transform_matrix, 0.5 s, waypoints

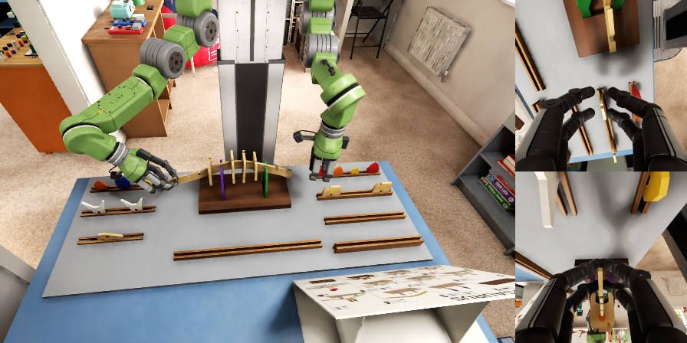R 455 -291 85, 0 65 -76, -100 0 0, 0, tips 18 -5 145, 18 4 145, -18 7 146, -18 -8 146. L 490 139 132, 0 0 -100, -97 24 0, 17, tips 18 16 146, 18 -17 146, -18 -17 146, -18 16 146. Base. Camera 987 -115 698, -67 10 -74, 11 99 4
right matrix: 0.001 -1.000 0.002 0.455 -0.763 0.001 0.647 -0.291 -0.647 -0.002 -0.763 0.085; gripper: 0.000; thumb: 0.018 -0.005 0.145; index: 0.018 0.004 0.145; middle: -0.018 0.007 0.146; ring: -0.018 -0.008 0.146
left matrix: -0.236 -0.972 -0.005 0.490 -0.972 0.236 -0.004 0.139 0.005 0.004 -1.000 0.132; gripper: 0.017; thumb: 0.018 0.016 0.146; index: 0.018 -0.017 0.146; middle: -0.018 -0.017 0.146; ring: -0.018 0.016 0.146
base: 0.000 0.000 0.000

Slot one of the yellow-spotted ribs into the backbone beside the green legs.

right matrix: 0.000 -1.000 0.002 0.455 -0.763 0.002 0.646 -0.290 -0.646 -0.002 -0.763 0.085; thumb: 0.018 0.019 0.131; index: 0.018 -0.029 0.121; middle: -0.018 -0.030 0.120; ring: -0.018 0.026 0.122
left matrix: -0.010 -1.000 -0.004 0.496 -1.000 0.010 0.001 0.192 -0.001 0.004 -1.000 0.097; middle: -0.018 -0.017 0.147; ring: -0.018 0.017 0.146
